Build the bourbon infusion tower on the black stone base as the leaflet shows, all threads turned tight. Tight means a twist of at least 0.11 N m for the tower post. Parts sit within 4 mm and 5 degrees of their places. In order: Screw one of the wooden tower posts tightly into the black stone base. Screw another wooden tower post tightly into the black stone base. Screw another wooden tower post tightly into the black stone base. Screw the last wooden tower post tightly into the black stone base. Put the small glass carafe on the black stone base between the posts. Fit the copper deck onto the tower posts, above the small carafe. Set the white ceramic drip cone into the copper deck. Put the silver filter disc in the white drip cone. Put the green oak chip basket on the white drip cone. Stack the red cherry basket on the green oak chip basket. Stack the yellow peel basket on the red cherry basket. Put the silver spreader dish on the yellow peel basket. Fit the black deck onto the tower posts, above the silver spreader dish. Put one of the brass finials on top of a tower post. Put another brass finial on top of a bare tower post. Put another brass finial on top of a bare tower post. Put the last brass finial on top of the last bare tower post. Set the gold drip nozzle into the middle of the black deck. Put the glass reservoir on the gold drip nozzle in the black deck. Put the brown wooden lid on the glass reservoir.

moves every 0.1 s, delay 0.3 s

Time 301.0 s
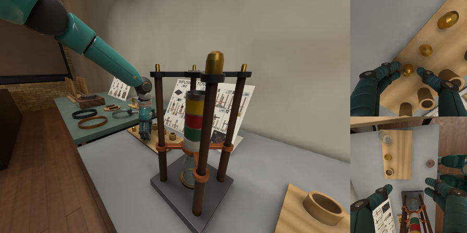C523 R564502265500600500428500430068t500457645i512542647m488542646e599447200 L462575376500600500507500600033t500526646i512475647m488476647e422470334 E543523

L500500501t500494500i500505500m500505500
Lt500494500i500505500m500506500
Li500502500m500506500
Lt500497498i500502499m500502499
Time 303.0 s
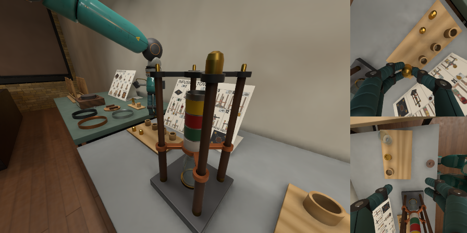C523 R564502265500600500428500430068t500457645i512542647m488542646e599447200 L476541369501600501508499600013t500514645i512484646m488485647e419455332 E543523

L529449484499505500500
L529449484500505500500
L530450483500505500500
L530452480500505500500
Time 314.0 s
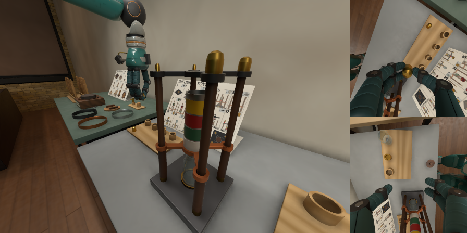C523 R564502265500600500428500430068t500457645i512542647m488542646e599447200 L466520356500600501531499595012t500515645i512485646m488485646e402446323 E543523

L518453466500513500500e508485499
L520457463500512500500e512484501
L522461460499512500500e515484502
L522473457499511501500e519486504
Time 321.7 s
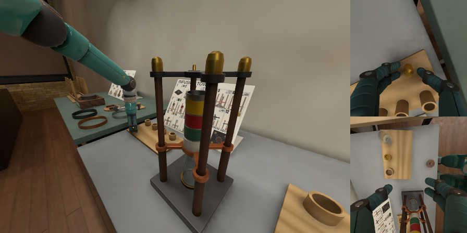C523 R564502265500600500428500430068t500457645i512542647m488542646e599447200 L440574392499600500472500596034t500526645i512475646m488475647e419476333 E543523

Lt500495500i500505500m500505500
L500499501
Lt500495500i500505500m500505500
Lt500495500i500505500m500505500
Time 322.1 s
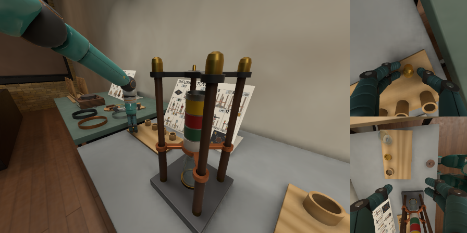C523 R564502265500600500428500430068t500457645i512542647m488542646e599447200 L439575393499600500472500596033t500526645i512476646m488476646e419477333 E543523

L500500500t500495500i500505500m500505500
Lt500495500i500505500m500505500
Lt500495500i500505500m500505500
Lt500501500i500501500m500505500
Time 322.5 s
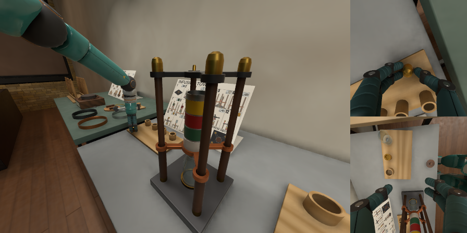C523 R564502265500600500428500430068t500457645i512542647m488542646e599447200 L439574393499600500472500596020t500519645i512482647m488482647e419477333 E543523

Lt500498499i500502499m500501499
Lt500494498i500504499m500503499
Lt500491497i500505498m500503498
hold
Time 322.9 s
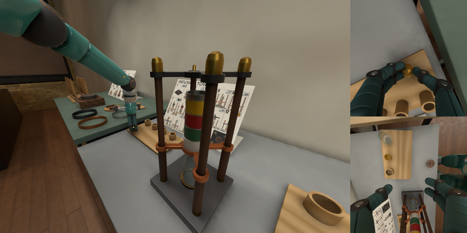C523 R564502265500600500428500430068t500457645i512542647m488542646e599447200 L439574393499600500472500596015t500518646i512484647m488486647e419477333 E543523

Li500506498m500505498
Lt500494498
hold
hold
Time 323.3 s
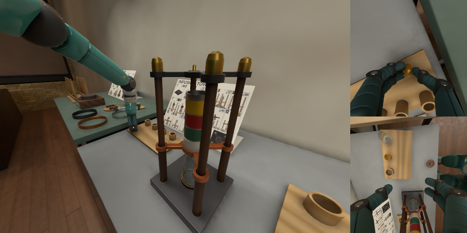C523 R564502265500600500428500430068t500457645i512542647m488542646e599447200 L439574393499600500472500596013t500515645i512485647m488486646e419477333 E543523

L501492499500501500500
L502481498500502500500
L509468493500505500500
L518458486500509500500e489465496
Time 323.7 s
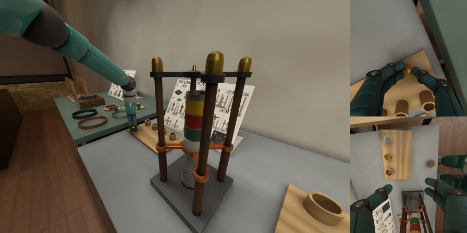C523 R564502265500600500428500430068t500457645i512542647m488542646e599447200 L439574393499600500472500596013t500516645i512485647m488486646e419477333 E543523

L525453480500513500500t500492497i500507498
L528451476500516500500m500506498
L530452473499518500500t500491496i500508497
L531452473499520500500
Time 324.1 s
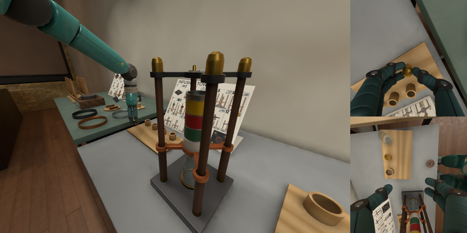C523 R564502265500600500428500430068t500457645i512542647m488542646e599447200 L445560388500600501482499598013t500516645i512485647m488486646e415466332 E543523

L531452474499522500500t500491497
L531452474499523500500
L531452474499523500500
L530451474500524500500
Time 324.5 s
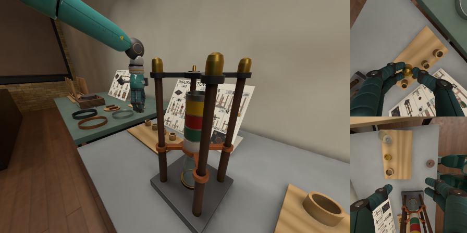C523 R564502265500600500428500430068t500457645i512542647m488542646e599447200 L458539376500600500510500599012t500515645i512485647m488486646e410454329 E543523

L530450474500524500500e507484498
L530451474499524500500e511483499
L530451474499524500500
L531452474499523501500
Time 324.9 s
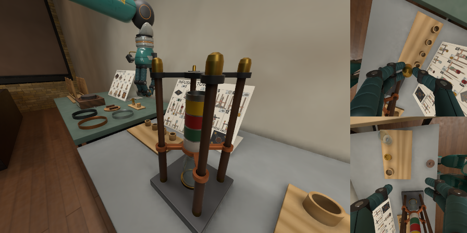C523 R564502265500600500428500430068t500457645i512542647m488542646e599447200 L471518365500600501544499590012t500515645i512485647m488486646e409447327 E543523

L533453474499522500500
L536457472499521500500
L539465469499519500500
L542474468500516500500e535486501
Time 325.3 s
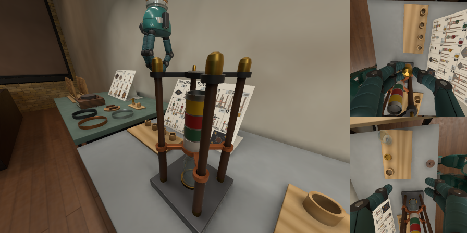C523 R564502265500600500428500430068t500457645i512542647m488542646e599447200 L484497354500600500573500569012t500515645i512485647m488486646e415441327 E543523

L539490472500513500500e534490501
L531506478500510500500e526498502
L518519487499506500500e515504503
L507522495
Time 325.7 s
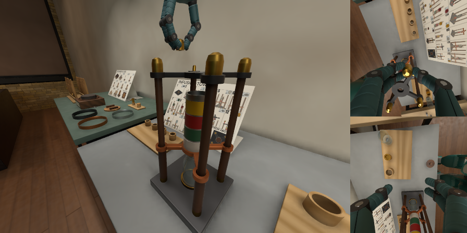C523 R564502265500600500428500430068t500457645i512542647m488542646e599447200 L501483341500600500588500547012t500515645i512485647m488486646e427435328 E543523

L501518499500501499500
hold
hold
hold
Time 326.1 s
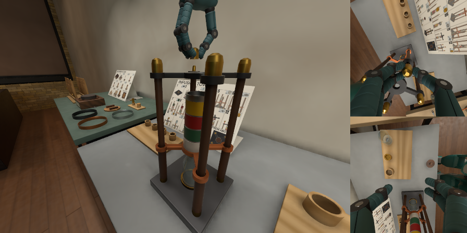C523 R564502265500600500428500430068t500457645i512542647m488542646e598447200 L508491336500600499592501540012t500515645i512485647m488486646e435435328 E543523

L500500500
L500501500500500501500
L501502499
L501502499501500501500
L501503499
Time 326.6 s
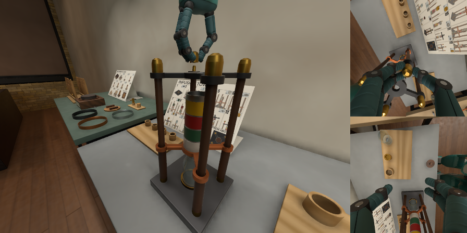C523 R564502265500600500428500430068t500457645i512542647m488542646e598447200 L508492336500600500592500539012t500515645i512485647m488486646e435436329 E543523

L500504500
L500505500
L500505500
L500506500
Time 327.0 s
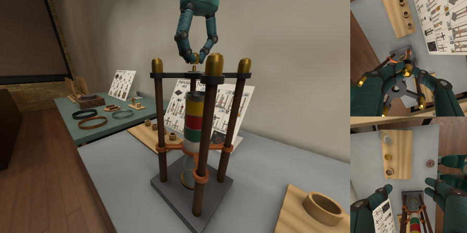C523 R564503265500600500428500430068t500457645i512542647m488542646e598447200 L508493335499600501592501539012t500515645i512485647m488486646e436436329 E543523

L500506500
L500506500
L500506500
hold
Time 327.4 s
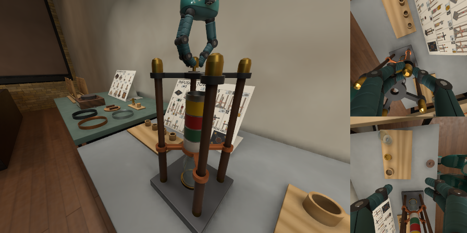C523 R564502265500600500428500430068t500457645i512542647m488542646e598447200 L508495335499600501592501539012t500515645i512485647m488486646e436437329 E543523

L500500500
hold
hold
hold
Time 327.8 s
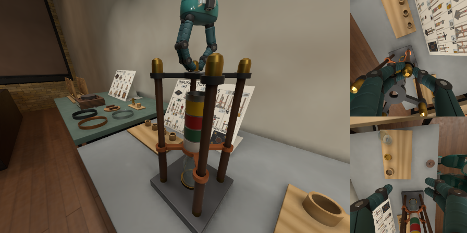C523 R564503265500600500428500430068t500457645i512542647m488542646e598447200 L508497336499600501592501539012t500515645i512485646m488486646e436438330 E543523

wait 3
L500500500t500496499i500504499m500503499
L500499500t500501500i500499500m500499500
Lt500502500i500498500m500498500
Lt500503500i500497500m500497500
Lt500503500i500496500m500496500
Lt500508500i500492500m500491500
E499500
E488500
E462500
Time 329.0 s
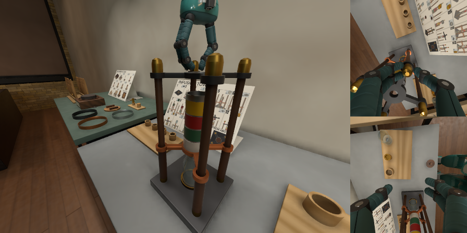C523 R564502265500600500428500430068t500457645i512542647m488542646e598447200 L508497335499600501592501539021t500519646i512481647m488482646e436438330 E543523

Lt500501500 E429500
E399500
E382500
E383500
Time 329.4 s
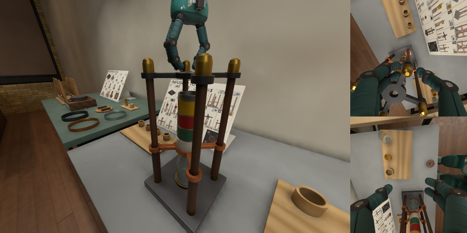C523 R560502270500600500435500424068t500457645i512542647m488542646e601447208 L499497336499600501588501547033t500525646i512475647m488475646e427438324 E538523

E403500
E436500
hold
hold
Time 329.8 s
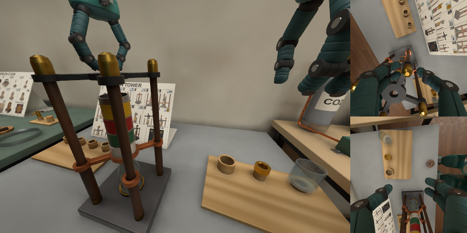C523 R534502295500600500477500403068t500457645i512542647m488542646e598447259 L449497326499600500556501583033t500526646i512475647m488475646e391438281 E511523

hold
hold
hold
hold
